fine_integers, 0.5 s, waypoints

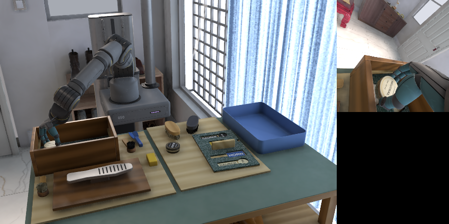R 427 -328 91, 0 0 -100, -77 -63 0, 46, tips 13 9 104, 18 68 105, 3 67 106. Base. Camera 1516 -239 659, -87 27 -41, 31 95 -3
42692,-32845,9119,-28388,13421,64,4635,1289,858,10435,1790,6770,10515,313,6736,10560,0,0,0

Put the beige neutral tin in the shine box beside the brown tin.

42650,-32783,4271,-28316,13391,239,3150,1280,2129,10274,1702,5922,10420,349,6077,10444,11,11,4
